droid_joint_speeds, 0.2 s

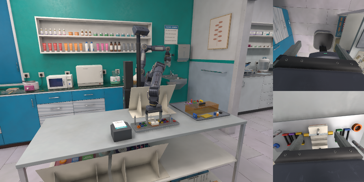R joints 101 49 -19 54 25 61 -35, -128 -750 49, 0 0 -100, -100 -8 0, 101. L joints -19 14 4 87 -19 87 26, 419 151 385, 0 0 -100, 0 -100 0, 110. Torso joints 574. Base. Camera -527 -1747 537, 25 94 -23, 97 -26 -1

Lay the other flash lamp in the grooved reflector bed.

[0.00, 0.00, 0.00, 0.00, 0.00, 0.00, 0.00, 0.04, 0.00, 0.00, 0.00, 0.00, 0.00, 0.00, 0.00, 0.00, 0.000, 0.000, 0.000, 0.00]
